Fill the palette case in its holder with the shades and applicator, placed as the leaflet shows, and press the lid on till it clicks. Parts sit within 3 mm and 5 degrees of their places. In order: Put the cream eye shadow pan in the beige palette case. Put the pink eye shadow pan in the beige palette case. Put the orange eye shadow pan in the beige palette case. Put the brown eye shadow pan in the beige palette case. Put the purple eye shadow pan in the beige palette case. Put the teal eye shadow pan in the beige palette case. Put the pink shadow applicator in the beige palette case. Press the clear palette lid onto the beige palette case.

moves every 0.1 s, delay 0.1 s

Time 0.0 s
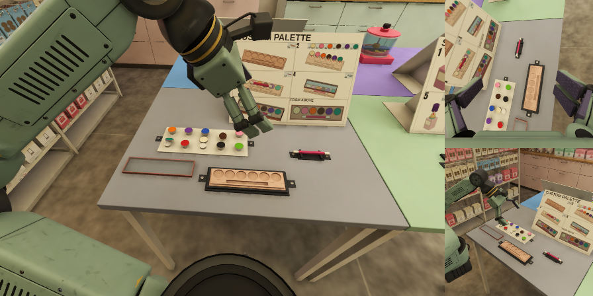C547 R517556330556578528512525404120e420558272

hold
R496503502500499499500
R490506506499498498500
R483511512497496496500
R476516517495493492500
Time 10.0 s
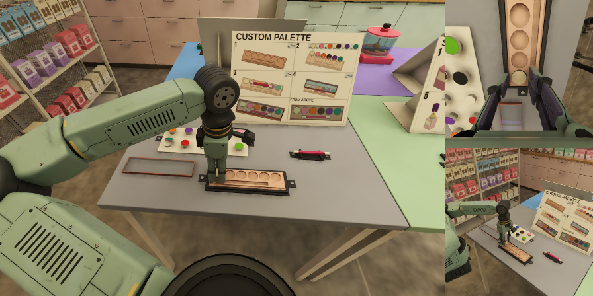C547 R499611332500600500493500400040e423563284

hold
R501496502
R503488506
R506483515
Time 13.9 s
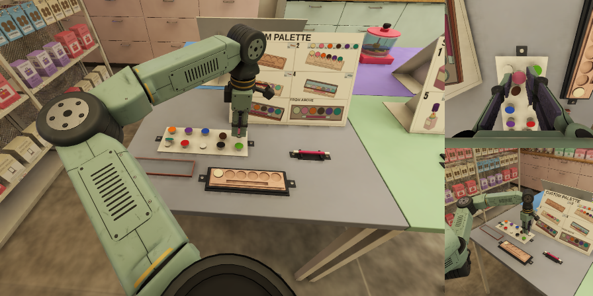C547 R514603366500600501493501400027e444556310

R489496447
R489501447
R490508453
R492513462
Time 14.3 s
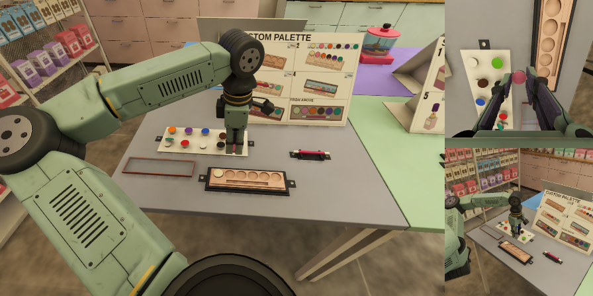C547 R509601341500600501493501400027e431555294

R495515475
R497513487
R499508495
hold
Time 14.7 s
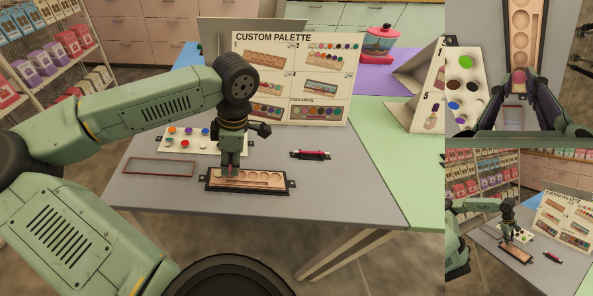C547 R507607331500600500493500400027e428558290

hold
hold
R500505500
R500509500
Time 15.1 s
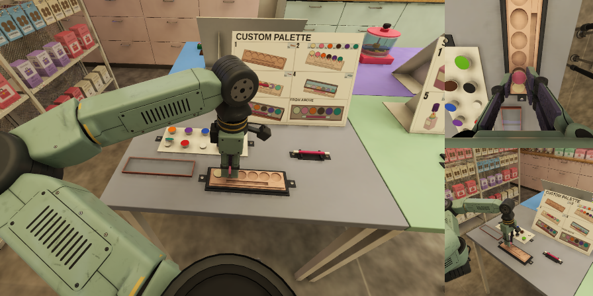C547 R507607331500600500493500400027e428558290

R500508500
R500506500
R500505500
R500503500
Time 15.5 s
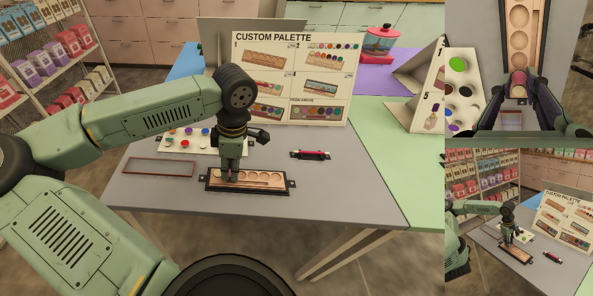C547 R507611331500600500493500400027e427560290

hold
hold
R500500500500500500513
hold
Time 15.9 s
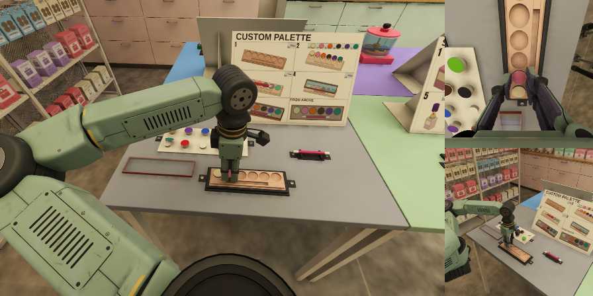C547 R507611331500600500493500400027e427560290

hold
hold
R499499501
R496493504
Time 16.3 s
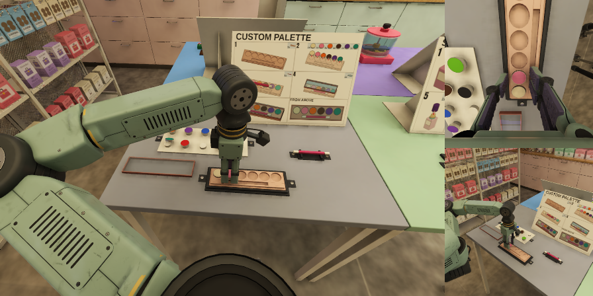C547 R507611331500600500493500400040e427560290

R492487508
R483485516
R475486524
R469488530e498488490
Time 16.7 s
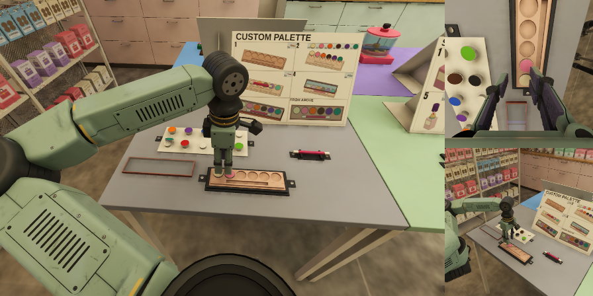C547 R501605337500600500493500400040e427559289

R466491533e499486490
R463493535
R463495536
R463497536
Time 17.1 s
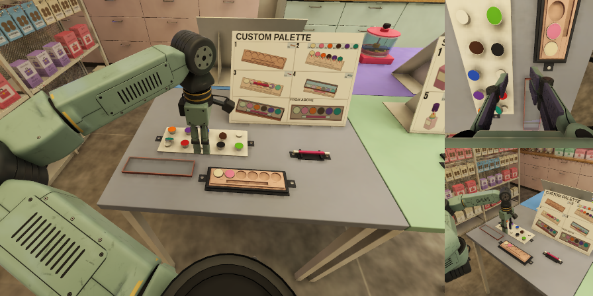C547 R486602351501600499493499400040e426556286

R462499536
R463501535
R464502535
R467504532
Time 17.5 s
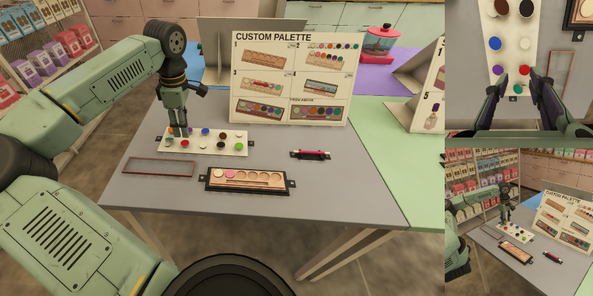C547 R469601367501600499493499400040e427558289

R472507528
R481508520
R490508511
R495505504
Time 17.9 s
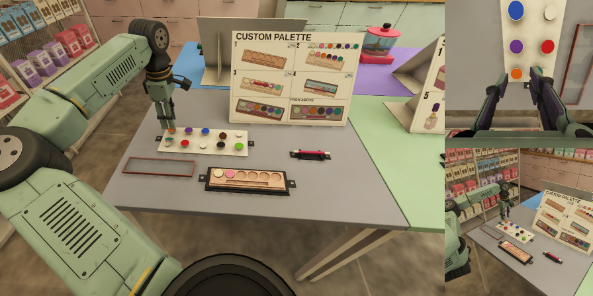C547 R459604377501600499493499400040e429560293

R499502501
hold
hold
R501508501
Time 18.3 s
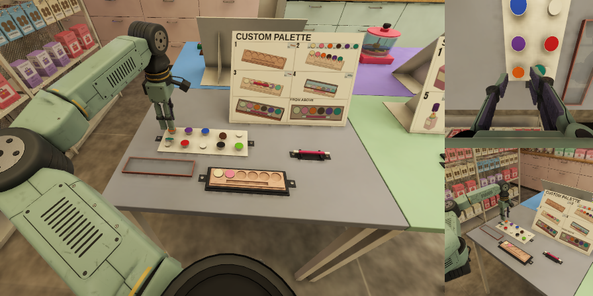C547 R458605378500600500493500400040e429561294

R501516501
R501516501
R500510500
R500505500
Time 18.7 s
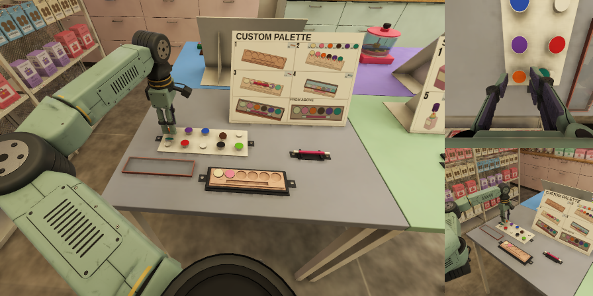C547 R458610378500600500493500400040e429563294

hold
hold
hold
R500500500500500500484
hold
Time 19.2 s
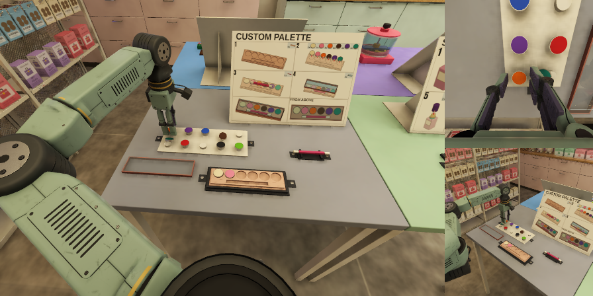C547 R458611378500600500493500400040e428564294

hold
hold
hold
hold
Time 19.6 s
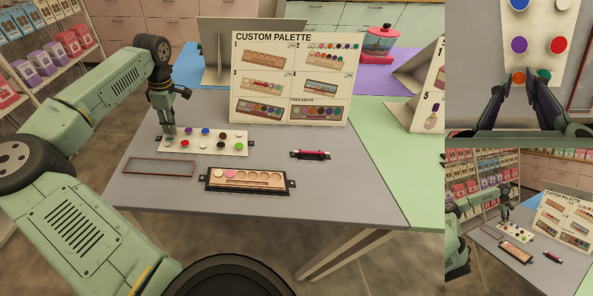C547 R458611378500600500493500400027e428564294

R502496499
R504489496
R511484490
R520483482
R528485476
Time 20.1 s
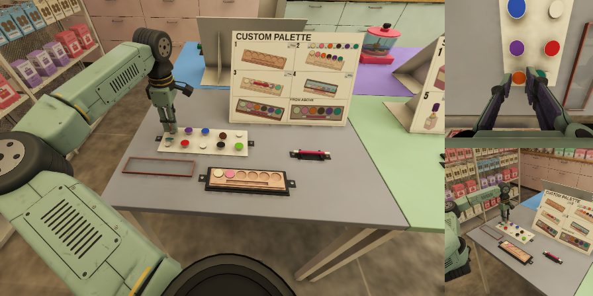C547 R461607376500600500493500400027e428561293

R534487472
R538490469
R537494469
R538496469
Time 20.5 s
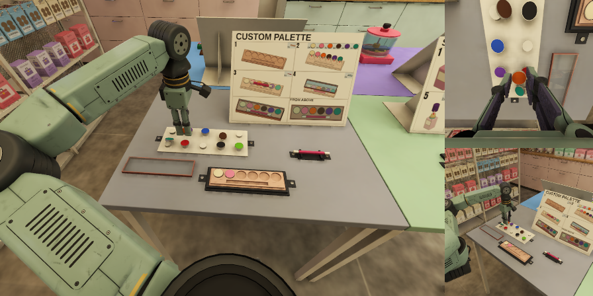C547 R475601364500600501493500400027e427557289

R538497468
R538499468
R538501468
R539502468
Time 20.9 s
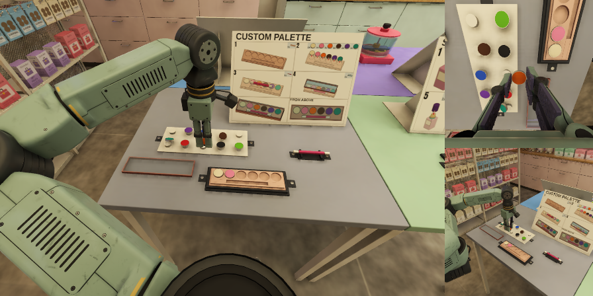C547 R491600350500600501493500400027e428554288

R538504469
R536508470
R532511474
R523511481
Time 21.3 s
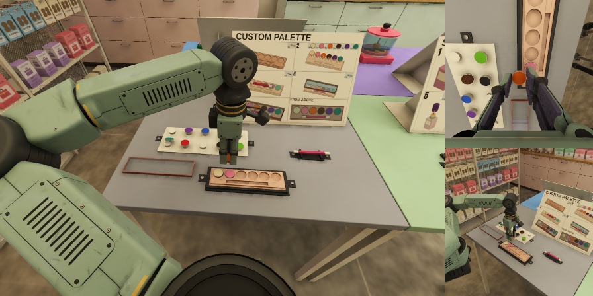C547 R508602337499600500493500400027e431551292

R514511489
R506508495
R502504498
hold
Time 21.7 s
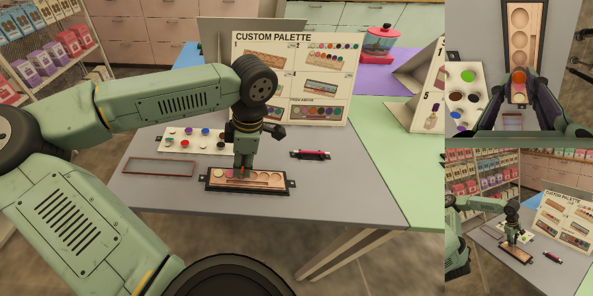C547 R515606331500600500493500400027e433551295

hold
R500505500
R501509500
R501508500
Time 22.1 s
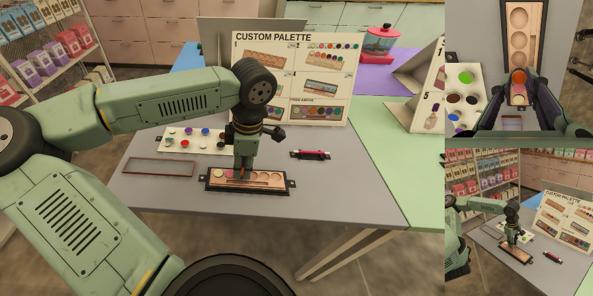C547 R515608331500600500493500400027e432552295

R500506500
R500505500
R500503500
hold
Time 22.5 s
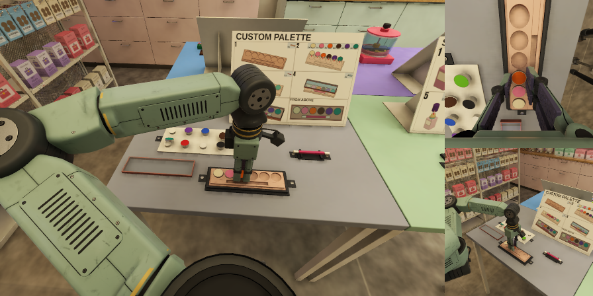C547 R515611331500600500493500400027e432553295

hold
R500500500500500500513
hold
hold
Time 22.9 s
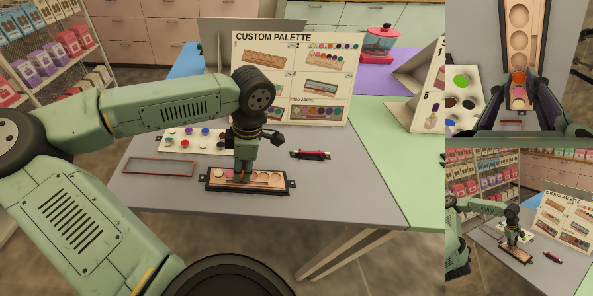C547 R515611331500600500493500400031e432553295

hold
hold
R500497501501502501500
R499493502501505502500
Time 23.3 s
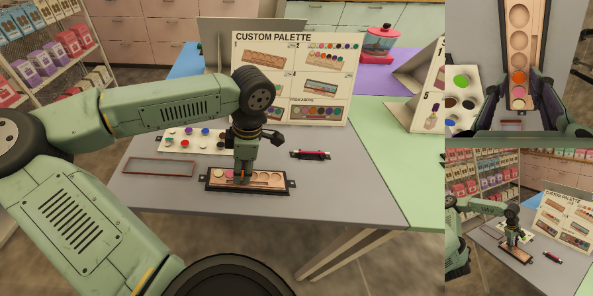C547 R515611331500600500493500400040e432553295

R498490504502510503500
R497489507503515503500
R496489512504518504500
R495490514504518504500
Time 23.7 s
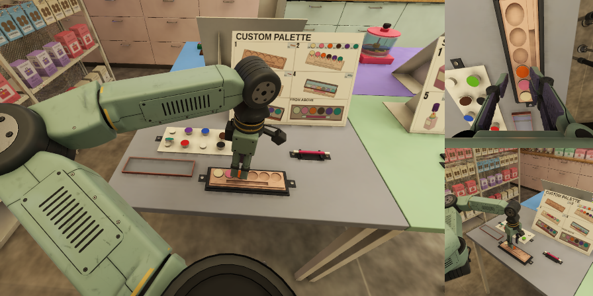C547 R514606333496600504475503403040e433552296

R494491515503518504500
R494492517504518505500
R494494517504517505500
R494495517504517504500
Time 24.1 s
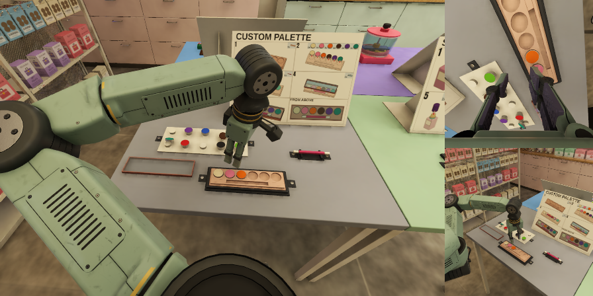C547 R512603340491599511450506414040e434552297

R493496518504518504500
R493497518504518504500
R494498518504518505500
R494498517504517505500
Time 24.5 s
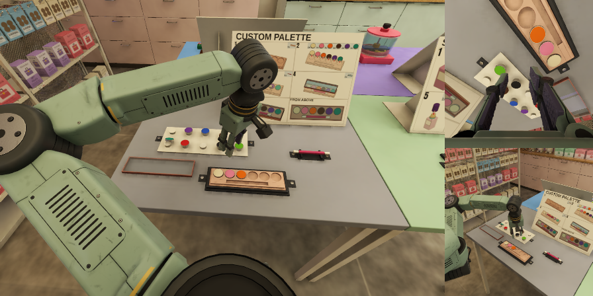C547 R509601348490598519428506431040e434553298

R494499518504518504500
R493500519504518504500
R494501518504518504500
R494502517504517504500
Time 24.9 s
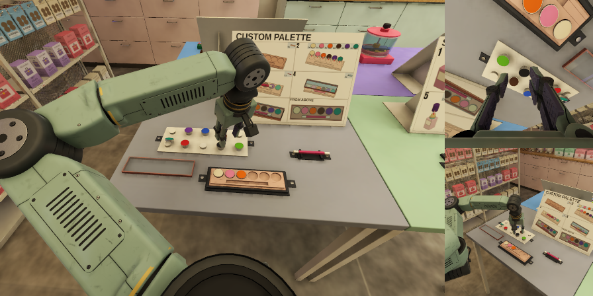C547 R506601356490596528412504454040e433555298

R494503518504518505500
R494505517504518504500
R495507514504518504500
R496508511504517504500
